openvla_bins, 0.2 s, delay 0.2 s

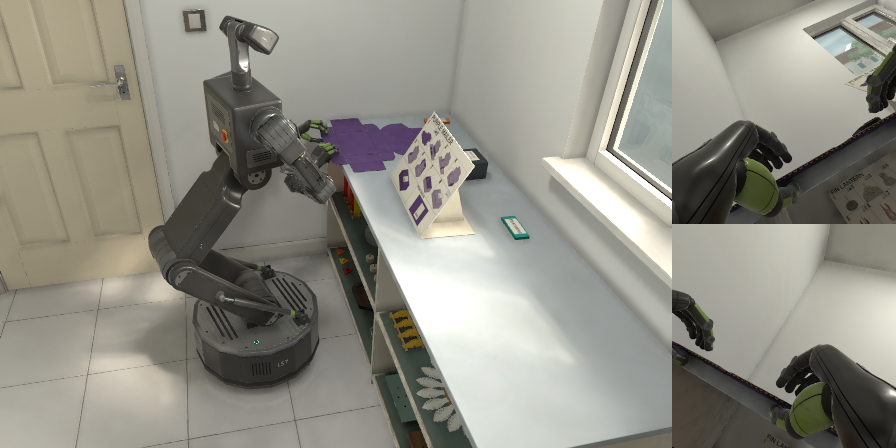R -21 -289 2437, 67 -12 74, 23 -90 -36, 22, tips 15 30 124, 21 67 125, 4 68 125, -12 68 122, -28 71 109. L -52 -385 2578, 94 34 7, -32 76 56, 26, tips 15 -27 124, 21 -68 126, 4 -68 125, -12 -69 122, -28 -70 109. Base. Camera 1905, 1 -83 -56

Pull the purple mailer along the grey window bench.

128 128 128 128 128 128 40 128 128 128 128 127 128 128 127 128 128 127 128 128 127 128 128 128 128 128 128 128 42 128 127 127 128 129 128 128 129 128 128 129 128 128 129 128 128 128 128
